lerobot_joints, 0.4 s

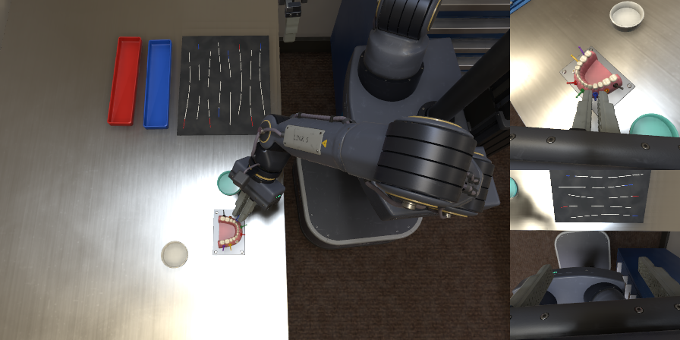R joints -53 7 -23 91 -15 93 30, 355 -131 292, 0 0 -100, 0 -100 0, 110. L joints -19 37 2 116 -83 59 -61, 478 194 41, 43 50 -75, 62 -77 -16, 7. Torso joints 473. Camera 461 345 860, -3 -29 -96, -99 10 0
{"right_j1.pos": -53.0, "right_j2.pos": 6.7, "right_j3.pos": -23.3, "right_j4.pos": 91.1, "right_j5.pos": -14.8, "right_j6.pos": 92.8, "right_j7.pos": 30.1, "right_grip.pos": 100, "left_j1.pos": -19.1, "left_j2.pos": 36.9, "left_j3.pos": 2.4, "left_j4.pos": 116.2, "left_j5.pos": -82.7, "left_j6.pos": 58.8, "left_j7.pos": -60.6, "left_grip.pos": 7, "t1.pos": 473.4}

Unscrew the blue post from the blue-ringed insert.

{"right_j1.pos": -53.0, "right_j2.pos": 6.7, "right_j3.pos": -23.3, "right_j4.pos": 91.1, "right_j5.pos": -14.8, "right_j6.pos": 92.8, "right_j7.pos": 30.1, "right_grip.pos": 100, "left_j1.pos": -18.0, "left_j2.pos": 37.4, "left_j3.pos": 3.9, "left_j4.pos": 116.0, "left_j5.pos": -83.1, "left_j6.pos": 60.0, "left_j7.pos": -109.0, "left_grip.pos": 8, "t1.pos": 473.4}
